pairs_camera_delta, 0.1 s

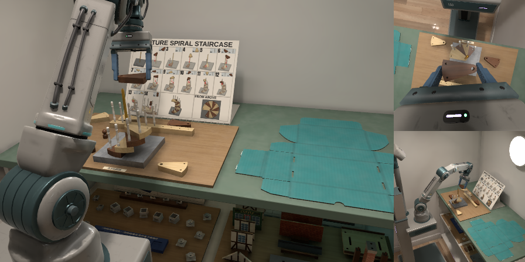R -183 -156 956, 2 100 4, -100 2 4, 81. Camera 511, -3 -90 -44

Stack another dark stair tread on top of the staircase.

position x=+5 y=+3 z=-8 rotation rx=-0.2 ry=+0.3 rz=+0.0 grip=-10
